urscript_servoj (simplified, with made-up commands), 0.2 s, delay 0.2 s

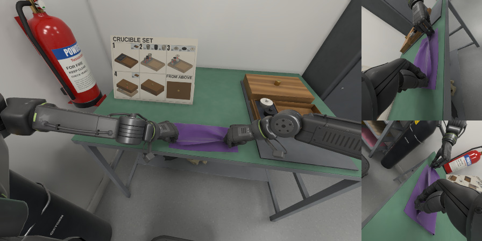R joints 93 57 -108 112 105 -36 -52, 476 -127 18, 25 6 -97, -2 100 5, 0, tips 13 33 105, 20 40 105, 6 43 107, -9 36 48, -18 34 44. L joints 98 54 -117 132 35 -41 50, 454 99 26, 26 0 -97, -61 78 -16, 0, tips 14 -37 105, 20 -44 105, 6 -46 107, -8 -36 48, -19 -35 44. Torso joints 604. Base. Camera 133 12 476, 69 11 -72, 15 -99 0
right: servoj([1.6173, 0.9864, -1.8773, 1.9599, 1.8412, -0.6285, -0.9044])
right: rq_move(255)
right: set_thumb([0.013, 0.033, 0.105])
right: set_index([0.020, 0.040, 0.105])
right: set_middle([0.006, 0.043, 0.107])
right: set_ring([-0.009, 0.036, 0.048])
right: set_little([-0.018, 0.034, 0.044])
left: servoj([1.7167, 0.9474, -2.0387, 2.2965, 0.6126, -0.7119, 0.8670])
left: rq_move(255)
left: set_thumb([0.014, -0.037, 0.105])
left: set_index([0.020, -0.044, 0.105])
left: set_middle([0.006, -0.046, 0.107])
left: set_ring([-0.008, -0.036, 0.048])
left: set_little([-0.019, -0.035, 0.044])
set_torso([0.604])
set_base([0.000, 0.000, 0.0000])

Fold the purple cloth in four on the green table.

right: servoj([1.6187, 0.9865, -1.8793, 1.9600, 1.8411, -0.6269, -0.9043])
right: rq_move(151)
right: set_thumb([0.012, 0.016, 0.105])
right: set_index([0.020, 0.062, 0.106])
right: set_middle([0.005, 0.062, 0.105])
right: set_ring([-0.009, 0.034, 0.053])
right: set_little([-0.018, 0.033, 0.048])
left: servoj([1.7183, 0.9454, -2.0378, 2.2959, 0.6154, -0.7125, 0.8670])
left: set_thumb([0.014, -0.050, 0.101])
left: set_index([0.019, -0.041, 0.104])
left: set_middle([0.005, -0.038, 0.103])
left: set_ring([-0.008, -0.035, 0.047])
left: set_little([-0.018, -0.035, 0.044])
set_base([0.000, 0.000, 0.0004])
